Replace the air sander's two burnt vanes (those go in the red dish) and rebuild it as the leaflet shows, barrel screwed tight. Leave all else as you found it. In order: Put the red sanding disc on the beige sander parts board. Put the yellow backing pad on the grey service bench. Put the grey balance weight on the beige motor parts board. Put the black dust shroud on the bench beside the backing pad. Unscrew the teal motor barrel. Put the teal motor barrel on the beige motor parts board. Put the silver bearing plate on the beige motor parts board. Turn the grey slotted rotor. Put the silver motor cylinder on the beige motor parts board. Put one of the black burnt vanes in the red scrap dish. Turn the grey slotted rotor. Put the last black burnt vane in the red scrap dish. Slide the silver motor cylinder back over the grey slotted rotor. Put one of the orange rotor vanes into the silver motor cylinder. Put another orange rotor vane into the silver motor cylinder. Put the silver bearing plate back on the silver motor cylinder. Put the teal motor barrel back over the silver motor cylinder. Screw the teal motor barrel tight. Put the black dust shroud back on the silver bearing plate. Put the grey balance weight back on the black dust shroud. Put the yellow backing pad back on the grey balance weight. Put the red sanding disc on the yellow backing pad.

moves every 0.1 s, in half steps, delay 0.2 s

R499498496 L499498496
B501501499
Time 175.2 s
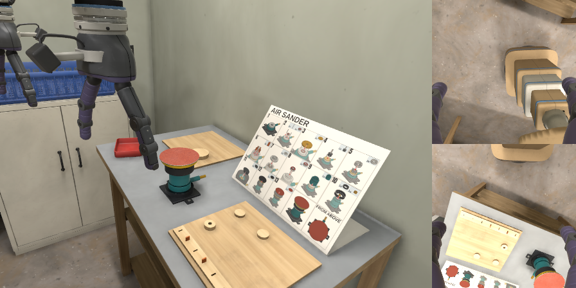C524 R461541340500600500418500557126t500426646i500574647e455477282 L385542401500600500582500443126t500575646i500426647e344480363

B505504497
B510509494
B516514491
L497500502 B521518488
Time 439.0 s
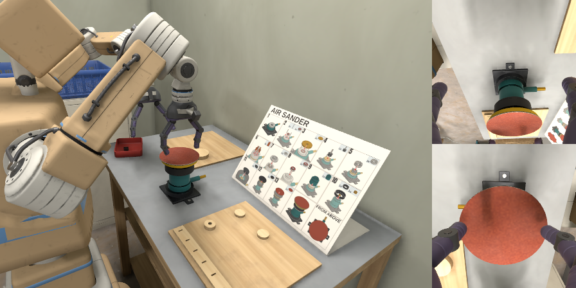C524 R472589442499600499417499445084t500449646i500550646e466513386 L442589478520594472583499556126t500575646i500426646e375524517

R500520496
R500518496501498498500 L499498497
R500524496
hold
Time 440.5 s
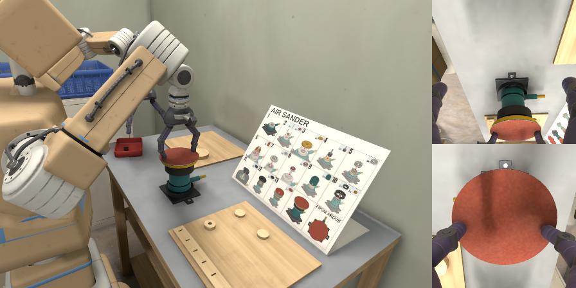C524 R471593443499600500417500445085t500449646i500550646e468515387 L439589481519594472583500555126t500575646i500426646e374524518

hold
R500506496
R500490496
R505478491
R508468480t500501500
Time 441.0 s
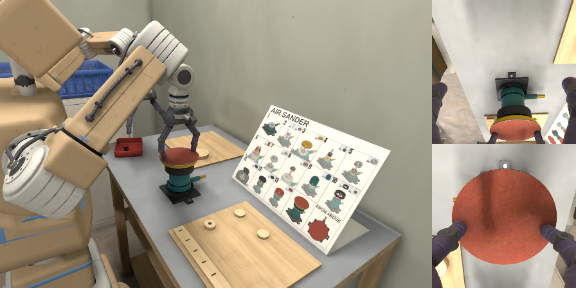C524 R471593443499600500417499444085t500449647i500551648e467515387 L440589481519594472583500555126t500575646i500426646e374524518

R523472456t500499500i500501500
R540482433t500495500i500504499
R552488419t500492499i500506498
R554492413
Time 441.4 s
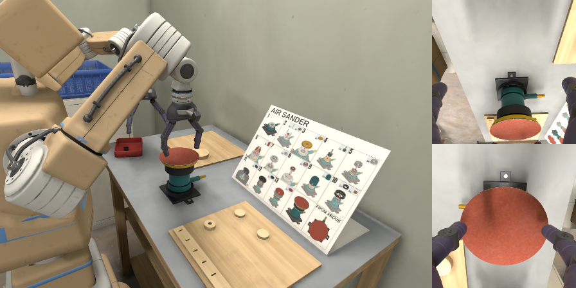C524 R476588435500600500417500444088t500448647i500552648e472511378 L439589481519594472583499555126t500575646i500426646e373524518

R556494410i500504499e535490426
R555496413e526492430
R551498416e523496435
R548498421
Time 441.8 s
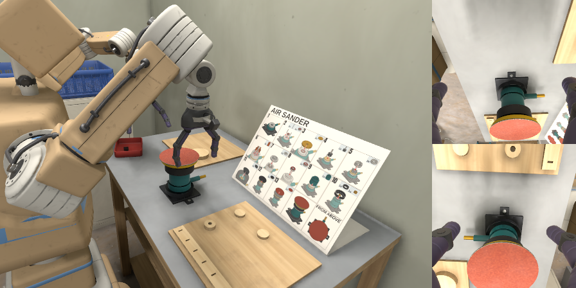C524 R489587417500600501417500444099t500442646i500558647e480508361 L439589481519594472583500555126t500575646i500426646e373524518

R536498440
R523498460
R510498481
hold
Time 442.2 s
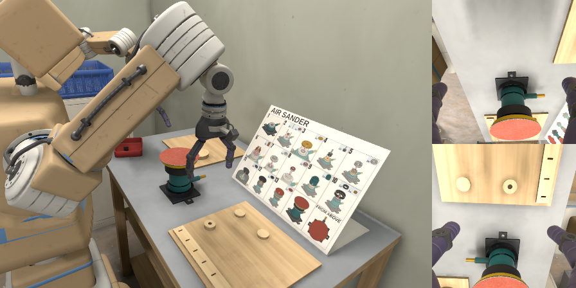C524 R497587404500600501417500444100t500441646i500558647e483508350 L439589481519594472583500555126t500575646i500426646e373524518

hold
hold
hold
R499498497
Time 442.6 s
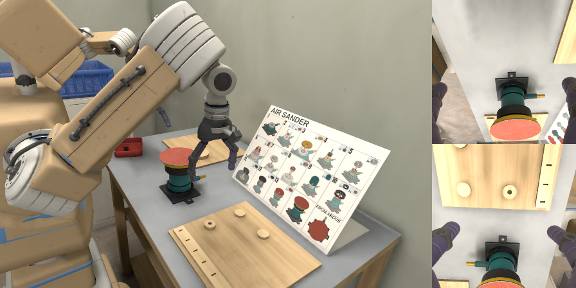C524 R498587403500600500417500444100t500441646i500558647e483508349 L439589481519594472583500555126t500575646i500426646e373524518

R500498496
hold
R497498496
hold
hold
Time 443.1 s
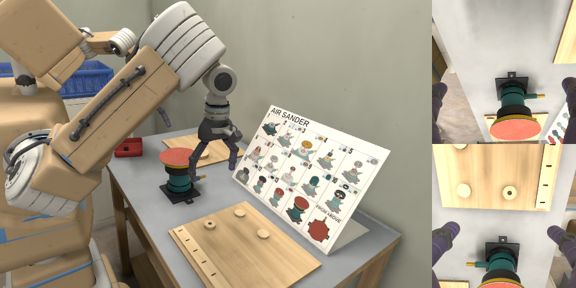C524 R498587403500600500417500444100t500441646i500558647e483508349 L439589481519594472583500555126t500575646i500426646e373524518

hold
hold
hold
hold
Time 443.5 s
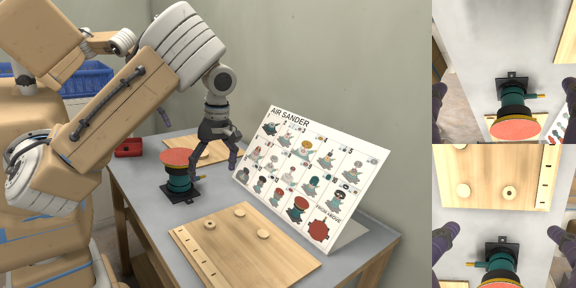C524 R498587403500600500417500444100t500441646i500558647e483508349 L439589481519594472583500555126t500575646i500426646e373524518

hold
hold
hold
hold
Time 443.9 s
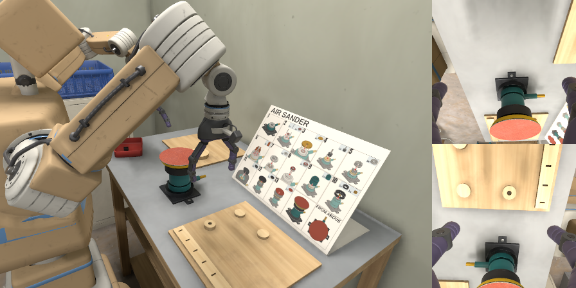C524 R498587403500600500417500444100t500441646i500558647e483508349 L439589481519594472583500555126t500575646i500426646e373524518

done
